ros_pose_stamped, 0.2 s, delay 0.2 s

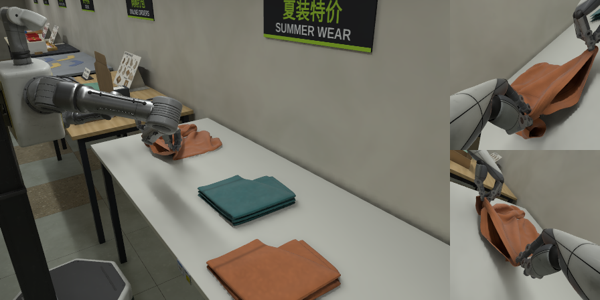R 569 -110 890, 11 8 -99, 81 57 13, 0, tips 21 60 129, 31 62 138, 5 46 130, -11 49 129. L 567 161 891, 13 -3 -99, -96 25 -13, 0, tips 17 -42 135, 26 -57 137, 6 -56 135, -11 -51 132. Base. Camera -158 -1598 1587, 52 75 -40, 81 -58 -4
right_pose: {position: {x: 0.5687, y: -0.1104, z: 0.8902}, orientation: {x: 0.461, y: 0.885, z: 0.060, w: 0.030}}
right_gripper: {position: 0.0000}
right_thumb: {thumb_x: 0.0206, thumb_y: 0.0601, thumb_z: 0.1289}
right_index: {index_x: 0.0308, index_y: 0.0625, index_z: 0.1379}
right_middle: {middle_x: 0.0054, middle_y: 0.0459, middle_z: 0.1299}
right_ring: {ring_x: -0.0113, ring_y: 0.0491, ring_z: 0.1291}
left_pose: {position: {x: 0.5672, y: 0.1609, z: 0.8908}, orientation: {x: -0.609, y: 0.790, z: -0.051, w: 0.040}}
left_gripper: {position: 0.0000}
left_thumb: {thumb_x: 0.0171, thumb_y: -0.0423, thumb_z: 0.1345}
left_index: {index_x: 0.0261, index_y: -0.0573, index_z: 0.1367}
left_middle: {middle_x: 0.0062, middle_y: -0.0563, middle_z: 0.1352}
left_ring: {ring_x: -0.0110, ring_y: -0.0512, ring_z: 0.1317}
base: {forward: 0.0000, left: 0.0000, turn_left: 0.000}

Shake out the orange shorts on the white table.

right_pose: {position: {x: 0.5099, y: -0.1394, z: 0.8489}, orientation: {x: 0.461, y: 0.887, z: 0.030, w: 0.014}}
right_thumb: {thumb_x: 0.0220, thumb_y: 0.0792, thumb_z: 0.1171}
right_index: {index_x: 0.0185, index_y: 0.0314, index_z: 0.1248}
right_middle: {middle_x: 0.0054, middle_y: 0.0454, middle_z: 0.1296}
right_ring: {ring_x: -0.0114, ring_y: 0.0490, ring_z: 0.1290}
left_pose: {position: {x: 0.5094, y: 0.1346, z: 0.8496}, orientation: {x: -0.608, y: 0.793, z: -0.028, w: 0.022}}
left_thumb: {thumb_x: 0.0218, thumb_y: -0.0794, thumb_z: 0.1149}
left_index: {index_x: 0.0191, index_y: -0.0318, index_z: 0.1245}
left_middle: {middle_x: 0.0052, middle_y: -0.0453, middle_z: 0.1303}
left_ring: {ring_x: -0.0110, ring_y: -0.0520, ring_z: 0.1317}
